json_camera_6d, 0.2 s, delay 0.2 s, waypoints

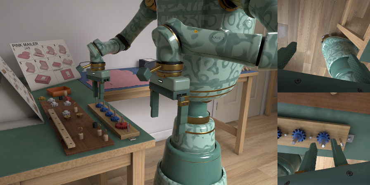R -183 14 1148, -1 96 28, -75 -19 64, 30. L 72 72 654, -1 96 28, -47 -25 85, 110. Base. Camera 403, 1 -96 -28
{"right": {"position": [-0.183, 0.014, 1.148], "rotation": [-0.664, 0.200, -0.720, -0.747, -0.195, 0.635], "gripper": 0.030}, "left": {"position": [0.072, 0.072, 0.654], "rotation": [-0.884, 0.118, -0.452, -0.467, -0.253, 0.848], "gripper": 0.110}, "base": [0.000, 0.000, 0.000]}

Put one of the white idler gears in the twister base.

{"right": {"position": [-0.212, -0.020, 1.147], "rotation": [-0.583, 0.220, -0.783, -0.813, -0.164, 0.559], "gripper": 0.030}, "left": {"position": [0.072, 0.072, 0.654], "rotation": [-0.885, 0.122, -0.450, -0.466, -0.248, 0.849], "gripper": 0.110}, "base": [0.000, 0.000, -0.001]}
